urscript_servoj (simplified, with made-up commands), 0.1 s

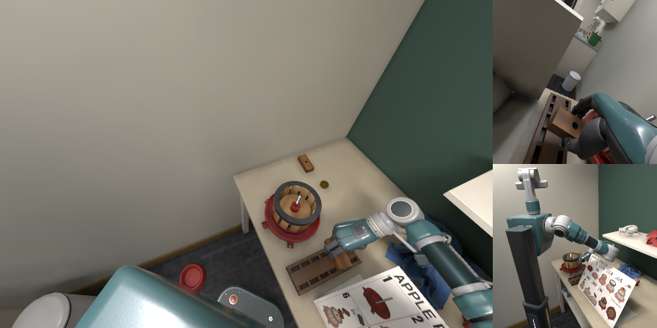R joints 28 50 -47 90 101 -90 -96, 361 -188 111, -18 8 -98, -52 84 16, 35, tips 15 21 124, 23 70 125, 7 71 125, -10 42 56, -22 41 51. Torso joints 849. Base. Camera 122 24 762, 56 23 -80, 39 -92 0
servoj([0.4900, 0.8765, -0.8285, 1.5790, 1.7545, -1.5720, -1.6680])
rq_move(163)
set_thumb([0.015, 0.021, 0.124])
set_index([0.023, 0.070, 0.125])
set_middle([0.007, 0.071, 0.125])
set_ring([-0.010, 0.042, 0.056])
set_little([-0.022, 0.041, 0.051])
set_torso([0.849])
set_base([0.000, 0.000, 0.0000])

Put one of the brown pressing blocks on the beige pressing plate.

servoj([0.5599, 0.8292, -0.8402, 1.6655, 1.7577, -1.6407, -1.5906])
rq_move(202)
set_thumb([0.017, 0.049, 0.116])
set_index([0.022, 0.055, 0.121])
set_middle([0.006, 0.057, 0.120])
set_little([-0.021, 0.040, 0.052])
set_base([0.000, 0.000, 0.0001])
